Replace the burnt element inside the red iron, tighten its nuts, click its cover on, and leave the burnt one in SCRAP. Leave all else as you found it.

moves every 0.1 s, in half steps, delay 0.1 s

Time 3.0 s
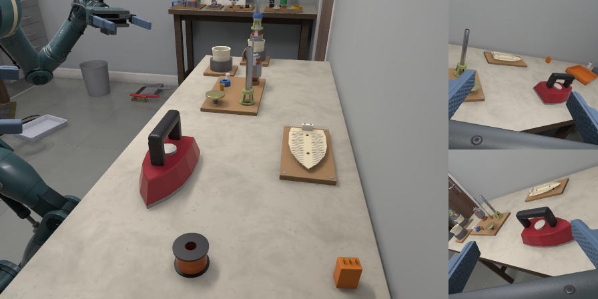C531 R425548369586521547539534414110e327588320 L441547487576511436438486423110e343591532

hold
B505500501
B516500502
B531501504
B545501506
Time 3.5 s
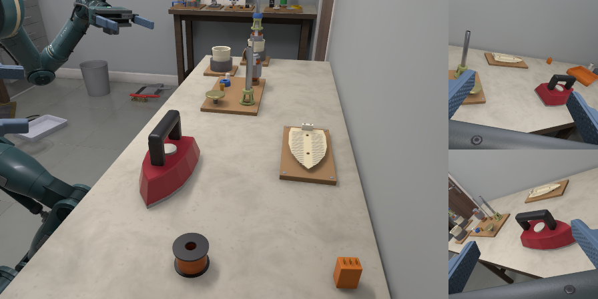C531 R429548368586521547539534414110e330588320 L444547487576511437438486423110e346591531

B554501507
B558501507
B555502507
B548502507
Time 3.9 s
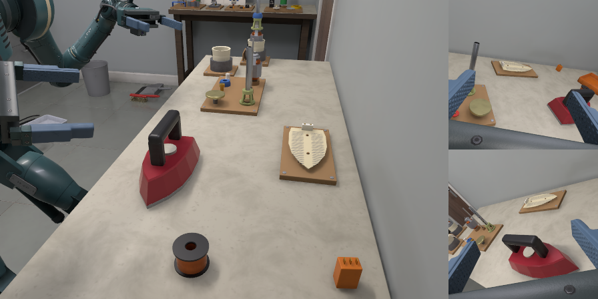C531 R453548365585521549541534415110e353588315 L466547484578511438440486422110e365591527

B536501505
B522500503
hold
hold
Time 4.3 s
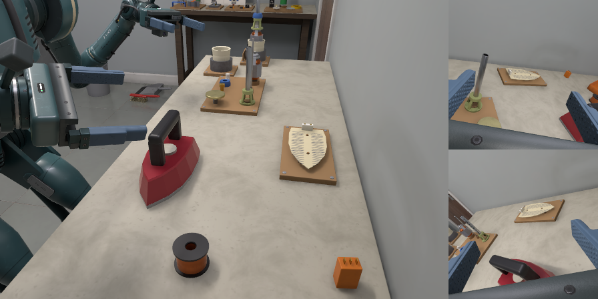C531 R468548364584521550542534416110e371588312 L479547483578512439441486421110e380591524

hold
hold
hold
hold
R502504507493496502460 L500508487506504502500
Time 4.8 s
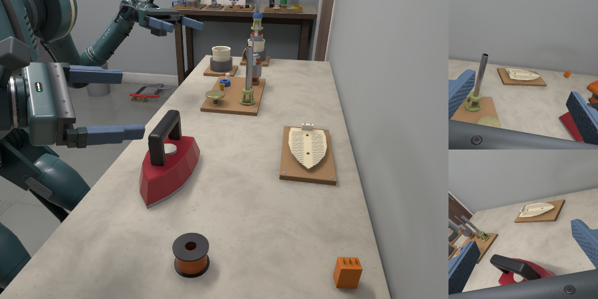C531 R467548364584521550542534416110e371588312 L478547484579511439441486421110e379591524

R503508515486494505460 L502518474515508504500
R506514522480490507460 L503528460522512507500
R507516528474486508460 L500534450528514509500
R508518532471482511466 L501538443530518510500
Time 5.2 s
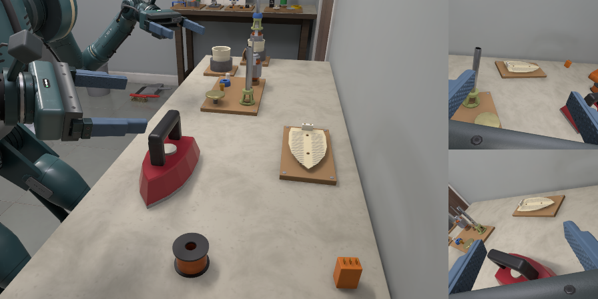C531 R468550367581528551545527415088e375585310 L479551478575520437437492423110e382588528

R507520533470480510500 L501538440528522509500
R507520533470480510500 L501540440528524509500
R506520532473478509500 L501540440527526508500
R507518533474476511500 L499538442527528508500
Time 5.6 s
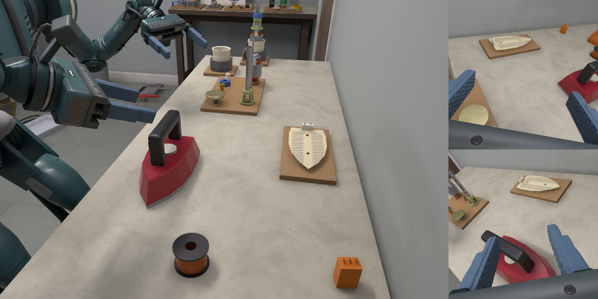C531 R469554374571546554555512417054e387578307 L479559466563539432426503433110e392579536

R507518533476474509500 L499538442524530508500
R506518535476474509500 L498538440521530509500
R504520534477474510500 L498538440521530509500
R506518532478472509500 L499538442520532507500
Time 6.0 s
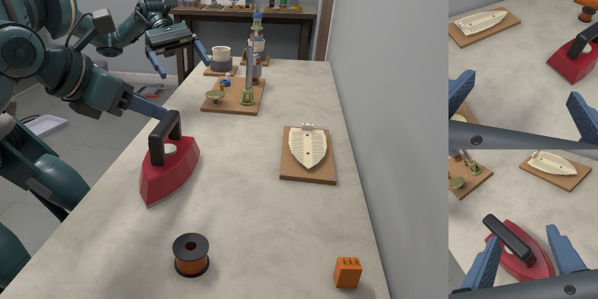C531 R471558381557561555569501428054e399573309 L479568453545555429413509452110e407569541

R504518534481470508500 L499536442515534507500
R504518534483468509500 L498536440512536507500
R506518532483468509500 L498536440512536507500
R506516532486468509500 L497534438511538509500
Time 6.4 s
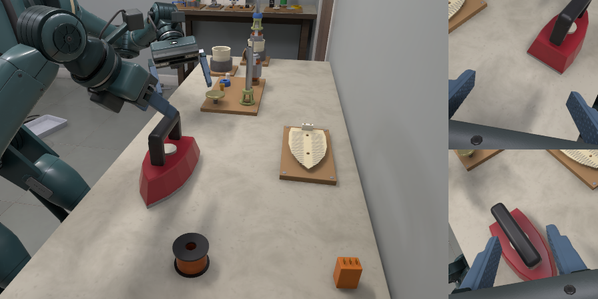C531 R472562388540572556583497445054e410569313 L479576440524566428403509476110e423570534

R504516534487468507500 L496534439508538509500
R504516531488468509500 L498532443505536506500
R503514530491470508500 L497530448502532507500
R503512525495476506500 L498526456501526506500
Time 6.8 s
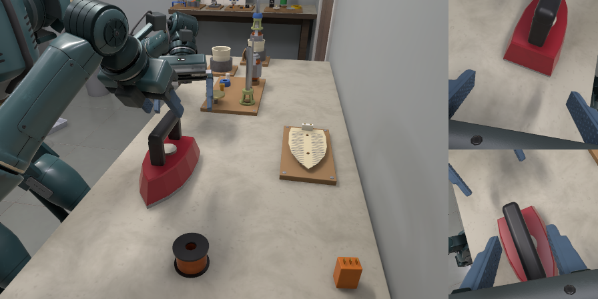C531 R473566395521581555594498467054e419566319 L478583427500571429400503504110e436575520

R504508518496482505500 L500518467501520506500
R501504508498490503500 L501510483500512503500
hold
hold
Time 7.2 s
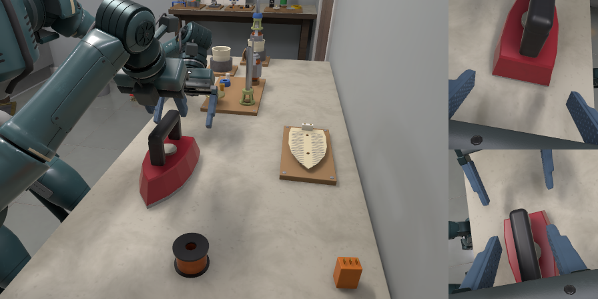C531 R474568399510583555598501481054e424564324 L478588420486571431402500519110e441576512

hold
R501518511498500499500
R500534523
R503542530
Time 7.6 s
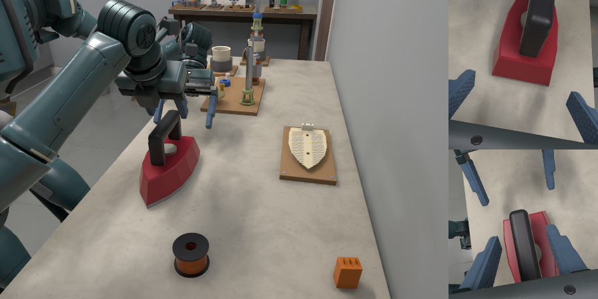C531 R474570401511583554598500481054e424564324 L478588420486571431402500520110e441576512

R505544529
R505542526
R503536522
R502522514
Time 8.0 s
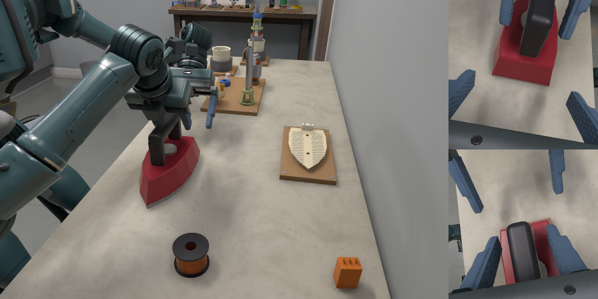C531 R474579407510583554598500481054e423568327 L478588420486571431402500519110e441576512

hold
hold
R500500500501500498460
R500500500501500498460
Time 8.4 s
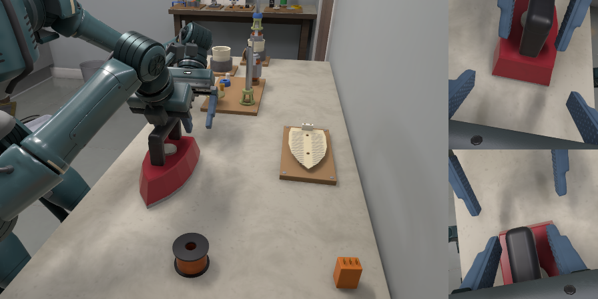C531 R475581408511583554598500481054e423570328 L478588420486571431402500519110e441576512

R500500500500500500460
R500500500500498500460
Re501504506
R500500500500500500500
